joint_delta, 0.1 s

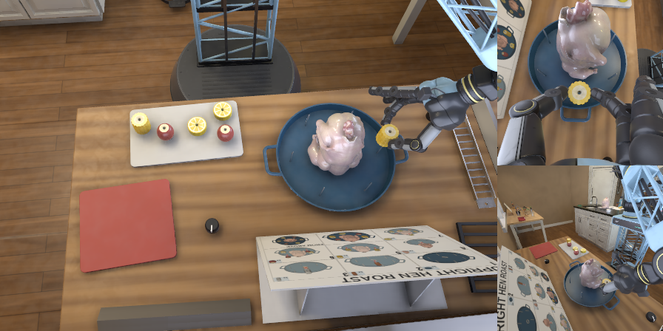R joints -16 59 36 80 125 -85 66, 690 330 116, 2 -57 -82, -100 -4 1, 38, tips 0 -33 176, 30 106 172, 0 28 178, -30 99 175. Torso joints 563. Camera 1119 -74 949, -40 6 -92, 8 100 3

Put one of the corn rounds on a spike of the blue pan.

R498502500495500499499485t500507499i500503498m500488497r500500500
